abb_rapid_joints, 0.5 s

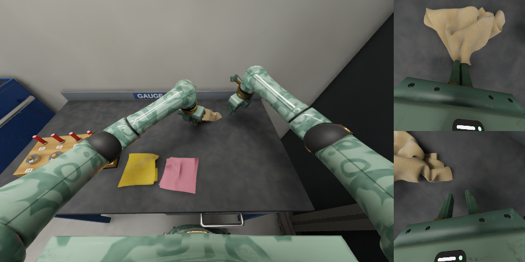R joints 68 22 -52 65 88 -103 23, 635 -177 887, 18 16 -97, 65 -76 0, 28. L joints 64 8 -59 77 75 -105 62, 577 12 877, 27 -13 -95, -43 -90 0, 2. Torso joints 315. Base. Head 0 52. Camera 150 -1 1344, 62 0 -79, 0 -100 0
T_ROB_R: MoveAbsJ [68.2,21.8,-52.1,65.0,88.2,-102.7,22.7], vmax, fine, tool0;
T_ROB_R: g_MoveTo 28.4;
T_ROB_L: MoveAbsJ [63.7,7.8,-59.1,76.7,74.9,-105.5,61.9], vmax, fine, tool0;
T_ROB_L: g_MoveTo 2.5;
Set_torso [315.1];
Set_base [0.0,0.0,0.0];
Set_head [-0.1,51.9];

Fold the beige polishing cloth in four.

T_ROB_R: MoveAbsJ [69.1,15.5,-54.6,60.4,85.5,-102.4,27.1], vmax, fine, tool0;
T_ROB_R: g_MoveTo 25.4;
T_ROB_L: MoveAbsJ [63.7,7.8,-59.1,76.7,74.9,-105.4,61.8], vmax, fine, tool0;
T_ROB_L: g_MoveTo 1.2;
